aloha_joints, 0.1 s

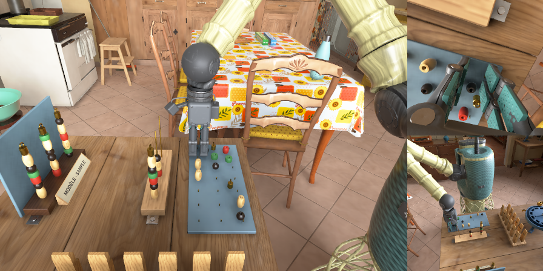R joints 157 42 14 128 -60 -52 48, 559 -310 22, 0 0 -100, -6 -100 0, 28. Torso joints 466. Camera 613 266 427, -10 -84 -54, -100 9 4
[2.733, 0.724, 0.243, 2.242, -1.055, -0.910, 0.841, 0.25, 0.466]

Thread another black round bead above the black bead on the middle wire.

[2.737, 0.722, 0.239, 2.247, -1.063, -0.904, 0.848, 0.11, 0.466]
